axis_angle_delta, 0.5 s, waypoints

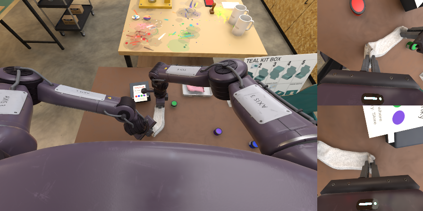R 479 13 20, -9 -1 -100, 99 8 -9, 7. L 309 60 77, 20 -19 -96, 71 -65 27, 6. Base. Camera 119 4 741, 45 2 -89, 5 -100 0

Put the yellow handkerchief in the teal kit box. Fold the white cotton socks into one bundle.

right position: 0.1 0.0 -0.1; rotation: -0.09 1.00 -0.01 1.4; gripper: 0.7
left position: 2.6 -1.8 -1.0; rotation: -0.37 -0.52 0.77 9.4; gripper: 0.7
base: 0.0 0.1 0.0
